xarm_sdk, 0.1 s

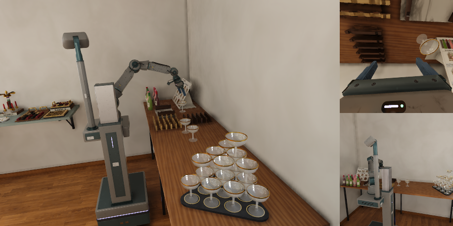R 215 -649 237, 5 -32 -95, 99 13 1, 110. Base. Camera -1794 -213 729, 94 -14 -31, -17 -98 -6
arm.set_servo_cartesian([215.1, -649.1, 237.1, 179.6, 18.8, 97.3])
arm.set_gripper_position(850)
base.move(0.0, 0.0, 0.0)

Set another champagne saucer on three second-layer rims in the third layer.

arm.set_servo_cartesian([266.2, -658.4, 211.7, 179.4, 19.3, 98.8])
